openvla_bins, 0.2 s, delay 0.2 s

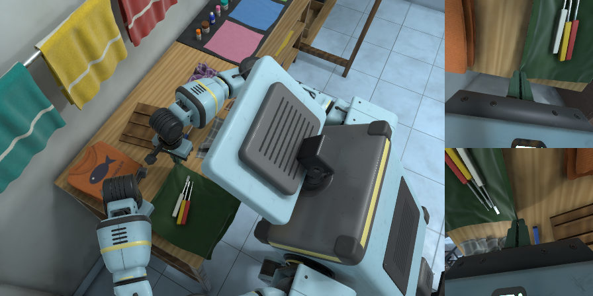R -145 37 1070, 2 48 88, -90 -37 22, 3. L -239 199 977, 1 47 88, 87 43 -25, 2. Base. Camera 1811, -2 -48 -88

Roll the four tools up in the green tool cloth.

122 126 132 128 129 129 11 120 126 132 128 128 128 10 128 128 128
